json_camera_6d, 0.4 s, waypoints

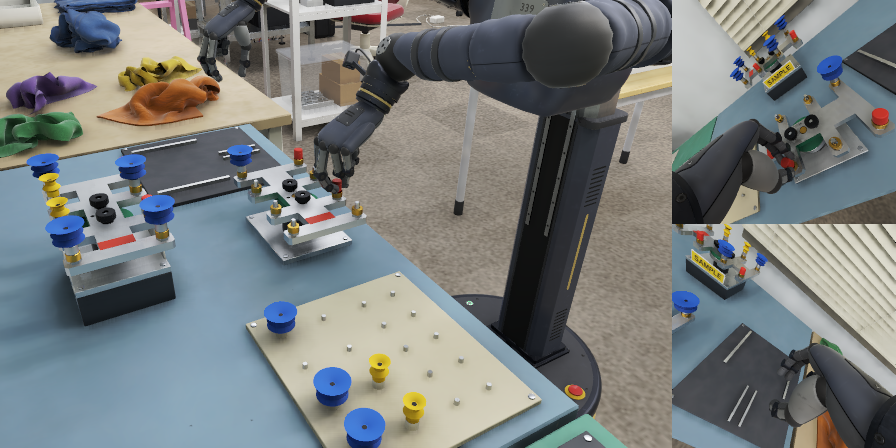R -217 -308 1203, 0 85 52, -87 25 -42, 37, tips 15 21 124, 24 72 125, 6 73 125, -10 40 66, -21 39 59. L 2 -70 983, -1 85 52, 82 -29 49, 8, tips 14 -34 125, 24 -57 126, 6 -57 125, -10 -43 56, -22 -41 51. Base. Camera 547, 1 -85 -52
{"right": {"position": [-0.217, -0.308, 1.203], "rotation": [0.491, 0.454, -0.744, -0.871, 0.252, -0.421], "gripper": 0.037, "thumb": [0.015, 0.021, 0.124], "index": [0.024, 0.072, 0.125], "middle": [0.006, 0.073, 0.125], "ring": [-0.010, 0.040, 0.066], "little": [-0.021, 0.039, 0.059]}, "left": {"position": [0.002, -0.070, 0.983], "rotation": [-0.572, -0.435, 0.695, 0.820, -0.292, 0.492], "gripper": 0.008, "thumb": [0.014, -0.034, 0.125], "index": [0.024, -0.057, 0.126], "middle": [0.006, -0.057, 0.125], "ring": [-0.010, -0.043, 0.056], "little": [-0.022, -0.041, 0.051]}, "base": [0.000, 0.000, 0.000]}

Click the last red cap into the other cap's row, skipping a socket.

{"right": {"position": [-0.217, -0.308, 1.203], "rotation": [0.491, 0.454, -0.744, -0.871, 0.252, -0.421], "gripper": 0.037, "thumb": [0.015, 0.021, 0.124], "index": [0.024, 0.073, 0.125], "middle": [0.006, 0.073, 0.126], "ring": [-0.010, 0.040, 0.066], "little": [-0.021, 0.040, 0.059]}, "left": {"position": [0.001, -0.066, 0.985], "rotation": [-0.572, -0.435, 0.695, 0.820, -0.292, 0.491], "gripper": 0.000, "thumb": [0.018, -0.053, 0.118], "index": [0.022, -0.046, 0.121], "middle": [0.006, -0.050, 0.122], "ring": [-0.010, -0.042, 0.056], "little": [-0.021, -0.041, 0.051]}, "base": [0.000, 0.000, 0.000]}
